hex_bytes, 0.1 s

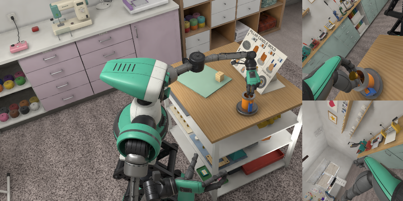R 89 856 573, 67 -9 73, 74 4 -67, 96, tips 15 -12 123, 21 106 124, 4 106 125, -13 107 122, -28 104 102. L 443 1210 1318, 1 100 1, 1 -1 100, 22, tips 17 -27 124, 25 -63 125, 6 -66 125, -10 -43 56, -22 -42 51. Base. Camera 1369, -9 67 74, 99 14 0

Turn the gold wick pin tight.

8008008008008008000008008008008008008008008008008008008008008008008008008007FC800704C358078298078027EB8067FF7E7806800800800800800800800800800
